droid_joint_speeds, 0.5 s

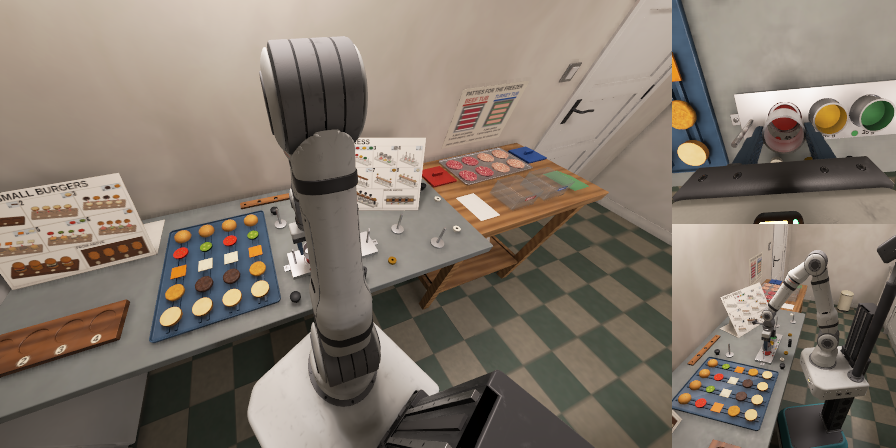R joints 27 14 137 0 28 -3, 371 -156 78, 1 -1 -100, -40 -92 0, 57. Torso joints 539. Base. Head -43 47. Camera -20 97 690, 50 -47 -73, -68 -73 0

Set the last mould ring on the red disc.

[0.00, 0.02, 0.02, 0.00, -0.04, 0.00, 0.56, 0.000, 0.000, 0.000, 0.000, 0.00, 0.00]
